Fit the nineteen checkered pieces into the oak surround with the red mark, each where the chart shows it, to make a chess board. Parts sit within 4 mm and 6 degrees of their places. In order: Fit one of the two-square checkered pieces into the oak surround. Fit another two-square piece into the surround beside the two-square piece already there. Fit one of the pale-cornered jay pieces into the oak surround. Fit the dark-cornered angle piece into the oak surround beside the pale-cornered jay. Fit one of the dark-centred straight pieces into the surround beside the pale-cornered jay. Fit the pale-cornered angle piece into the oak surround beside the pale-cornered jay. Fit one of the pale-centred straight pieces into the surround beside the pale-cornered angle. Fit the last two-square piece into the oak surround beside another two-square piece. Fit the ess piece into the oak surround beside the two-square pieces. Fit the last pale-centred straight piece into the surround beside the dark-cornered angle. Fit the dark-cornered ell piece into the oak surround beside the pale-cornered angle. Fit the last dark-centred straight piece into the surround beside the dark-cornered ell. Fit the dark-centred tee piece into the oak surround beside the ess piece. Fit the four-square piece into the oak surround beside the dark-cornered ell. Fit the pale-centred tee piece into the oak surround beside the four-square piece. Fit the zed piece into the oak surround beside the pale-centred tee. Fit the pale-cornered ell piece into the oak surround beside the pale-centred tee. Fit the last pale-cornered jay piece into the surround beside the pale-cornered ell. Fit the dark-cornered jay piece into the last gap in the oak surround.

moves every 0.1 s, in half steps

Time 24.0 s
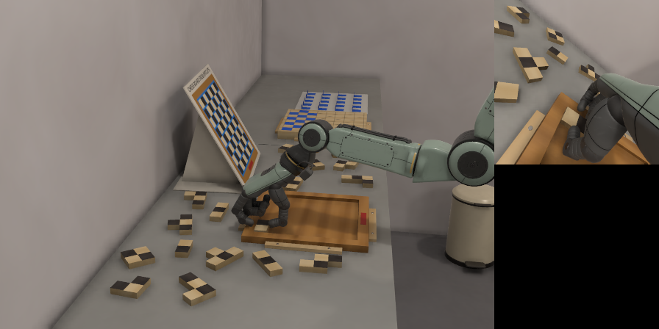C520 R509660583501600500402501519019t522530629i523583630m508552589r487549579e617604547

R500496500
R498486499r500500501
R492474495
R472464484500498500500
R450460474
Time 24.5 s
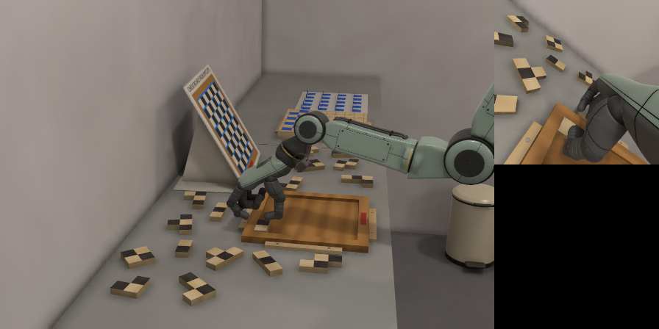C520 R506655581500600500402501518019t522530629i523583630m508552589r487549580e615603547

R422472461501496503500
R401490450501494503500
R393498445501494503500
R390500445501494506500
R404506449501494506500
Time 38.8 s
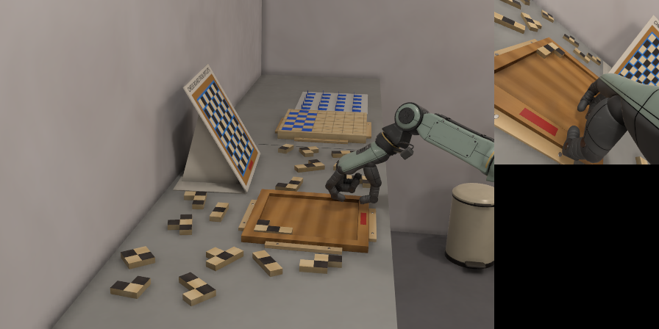C520 R567656609496600501402496518020t523529629i523583630m508552589r487548580e655609545

B535500490
B544500486
B551499483
B555499482
B556499483
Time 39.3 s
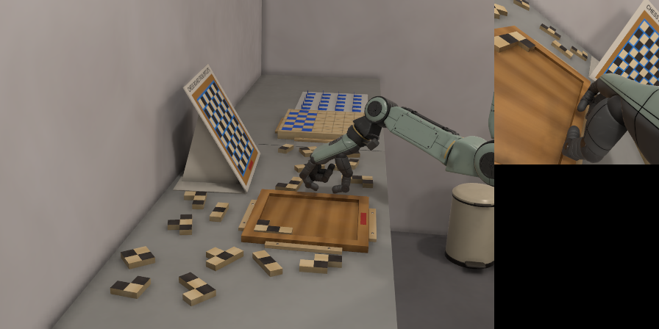C520 R550657631496600501403496524020t523529629i523583630m508552589r487548580e635609560

B554499482
B550499483
B544500486
B536500489
B525500490
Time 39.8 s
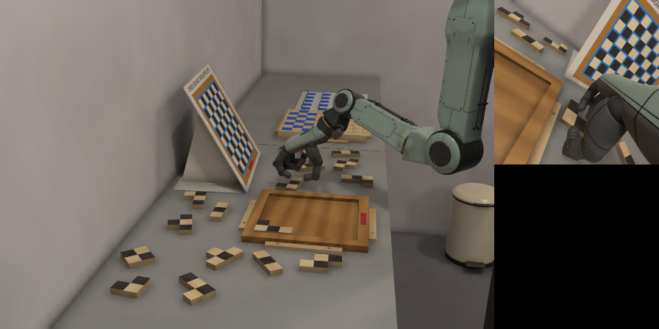C520 R534657653497600501405496530020t523529629i523583630m508552589r487548580e616609577

B513500494
hold
hold
hold
hold
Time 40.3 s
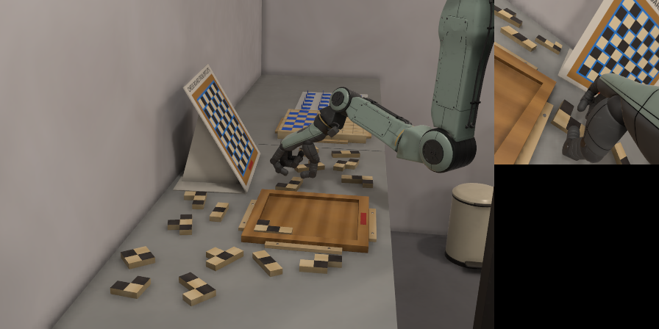C520 R533656655496600502405496531020t523529629i523583630m508552589r487548580e613609579

hold
hold
hold
hold
R502504508
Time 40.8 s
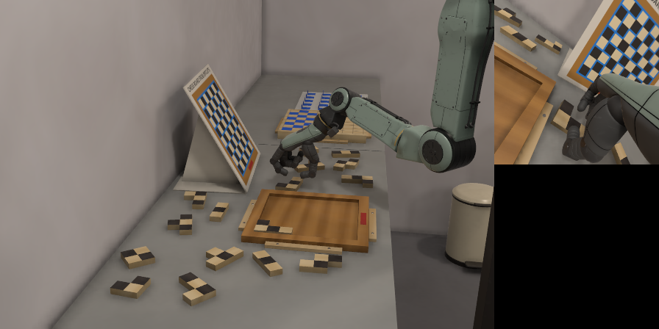C520 R533656655496600501405496531020t523529629i523583630m508552589r487548580e613609579

R503510514498500499500
R501512510
R501514503
R501518498
R501518498t500502499i500499500
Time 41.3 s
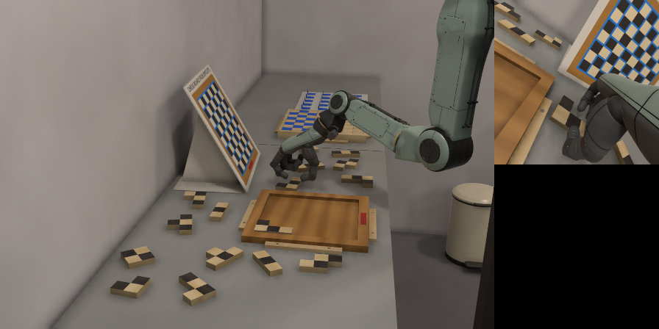C520 R534660657497600501405497531020t523529629i523583630m508552589r487548580e613609581

R500514500
R500510500t500506498i501495498m500500498r500500498
Rt499500500i500499500m500500501r499500500
R500502500t500503499i500496499m500500499r500500499
Rt500498501i500500501m500500501r500500501
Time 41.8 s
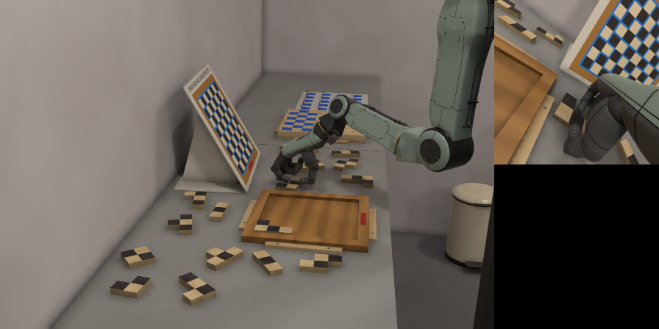C520 R534663657497600501405497531014t522533628i523579629m508552589r486548579e613609580

Rt500502501i500497501
Rt500503501i500496501
hold
Rt500502500i500499500
Rt500504498i501495498m500500499r500500499
Rt501510495i502490495m500500496r500500496
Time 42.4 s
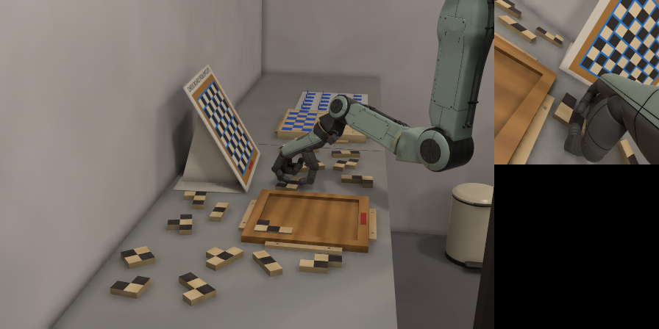C520 R534663657497600501405497531012t522534629i523577631m508552589r486548579e613609580

Rt501514493i503485492
Rm500500496r500500496
Rt501515494m500500496r500500497
R498498499m500500496r500500497
R498494499m500500496r500501497
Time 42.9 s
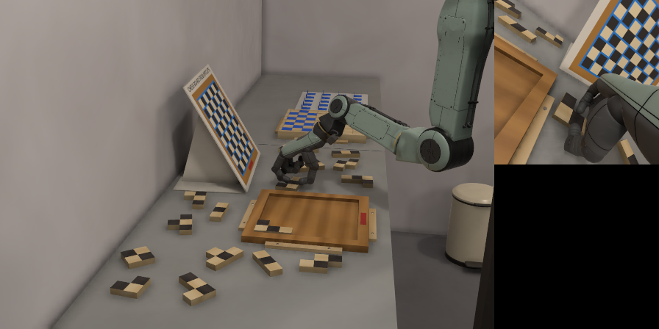C520 R533662657497600501405497531011t522534629i524577631m508552582r486549573e613609580

R500488500
R500482500t501516493m500500496r500501497
R500478500
R500478500i502485493m500501497r500501497
R500482500
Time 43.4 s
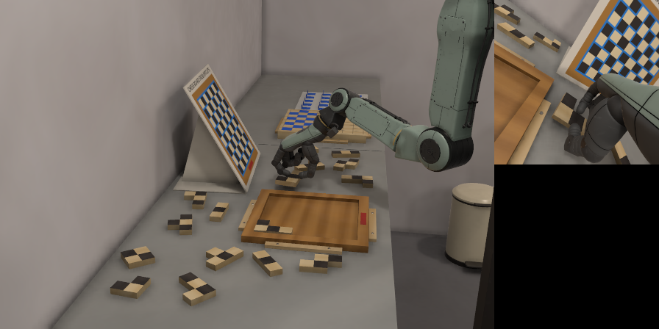C520 R533657657497600501405496531012t522534630i523577631m508553577r486550569e613609581

R500492500
Rm500501499r500501499
hold
hold
R499488494500508500500
R497480486500518500500
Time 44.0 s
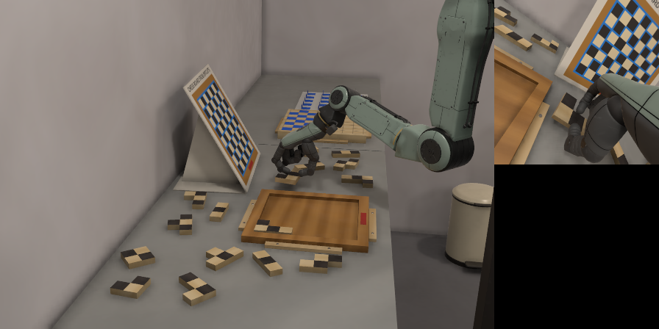C520 R533655657497600501406497535012t522534630i523577631m508554576r486551567e613609580

R494478472500530500500
R491478463498540499500
R490486460498544499500
R489494462500544500500
R488498464500544500500
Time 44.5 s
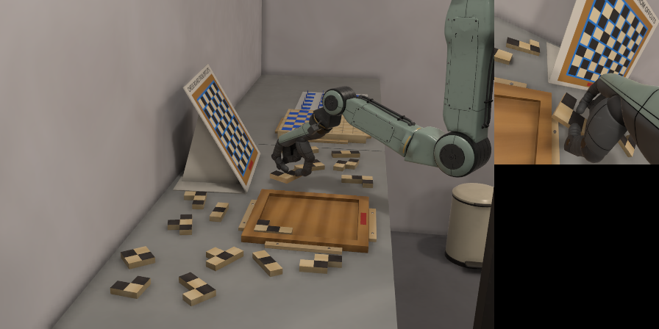C520 R531651647498600501427498568012t522534630i523577631m508554576r486551567e620609573

R489500462498544499500
R489502462498544499500
R491500463497544501500
R490500460497546501500
R488500459500550500500
